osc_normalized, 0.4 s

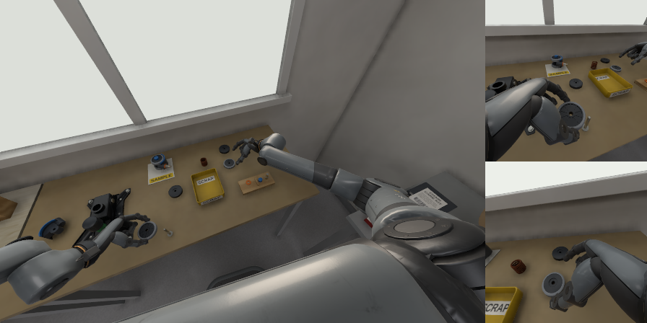R 628 -133 66, 1 67 -74, 98 -13 -11, 51, tips 17 0 124, 28 92 125, 6 44 74, -13 40 67. L 364 259 92, 1 -59 -81, -99 -11 7, 35, tips 16 -11 124, 27 -81 125, 6 -45 64, -13 -42 57. Base. Camera 123 -21 664, 60 -17 -78, -27 -96 0

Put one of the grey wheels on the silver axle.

[0.008, -0.006, -0.042, -0.041, -0.028, 0.026, -0.07, 0.000, 0.000, 0.000, 0.000, 0.000, 0.000, 0.000, 0.000, 0.000, 0.000, 0.000, 0.000, 0.003, 0.000, 0.000, 0.000, 0.000, 0.000, 0.59, 0.000, 0.000, 0.000, 0.000, 0.000, 0.000, 0.000, 0.000, 0.000, 0.000, 0.000, 0.000, 0.000, 0.000, 0.000]
